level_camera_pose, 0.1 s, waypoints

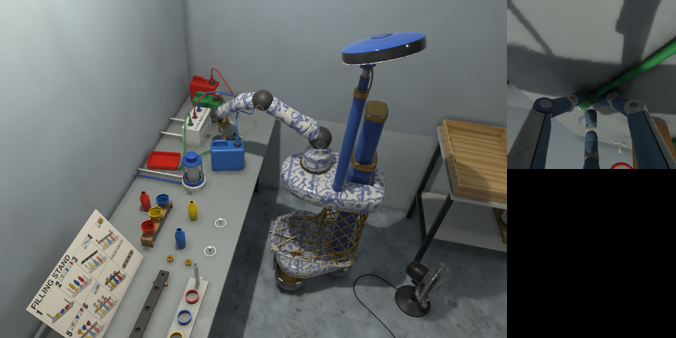R -58 1396 1772, 37 87 33, -65 -1 76, 22, tips 0 -20 147, 14 9 145, -18 10 147. Base. Camera 1415, 2 68 74, 100 -3 0
R485849693537587533435499576022t500500500i500500500m500500500 B500500500

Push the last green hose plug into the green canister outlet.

R486851693538587533435500576015t500504500i498498502m505497500
